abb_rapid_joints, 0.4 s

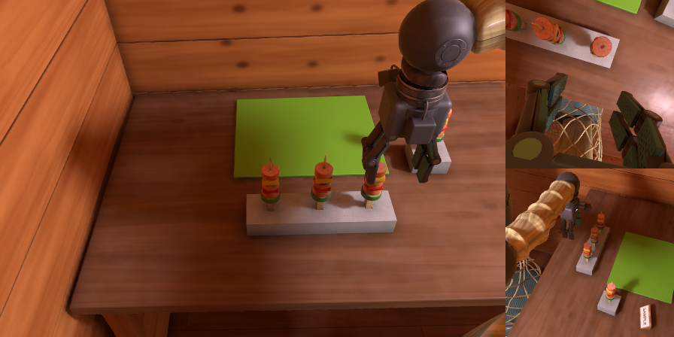R joints 132 53 57 137 108 75 -84, 493 -178 230, 1 0 -100, -37 -93 -1, 70. Torso joints 657. Base. Camera 128 192 725, 66 -23 -72, -36 -93 -4
MoveAbsJ [132.1,53.0,57.3,137.4,107.9,74.5,-83.5], vmax, fine, tool0;
g_MoveTo 69.9;
Set_torso [657.1];
Set_base [0.0,0.0,0.0];

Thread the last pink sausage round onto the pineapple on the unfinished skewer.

MoveAbsJ [135.7,52.8,59.9,139.4,113.3,76.2,-81.8], vmax, fine, tool0;
